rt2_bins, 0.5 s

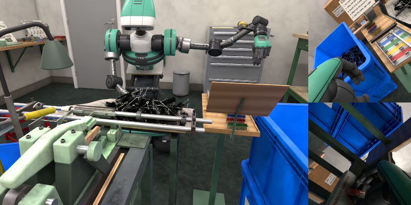R 697 142 601, 100 -8 0, 8 100 -1, 11, tips 12 29 123, 23 55 124, 7 56 125, -10 41 61, -22 40 56. L 487 666 871, -1 0 -100, -100 9 1, 27, tips 15 -26 124, 23 -68 125, 7 -68 125, -10 -40 66, -21 -39 60. Base. Camera 1606 243 1092, -92 -10 -39, -10 99 -1

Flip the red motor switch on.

0 128 128 128 219 120 126 255 128 132 126 128 126 127 127 126 127 128 129 128 129 128 127 128 128 128 128 128 128 182 128 128 128 128 128 128 128 128 128 128 128 128 128 128 128 128 128 128
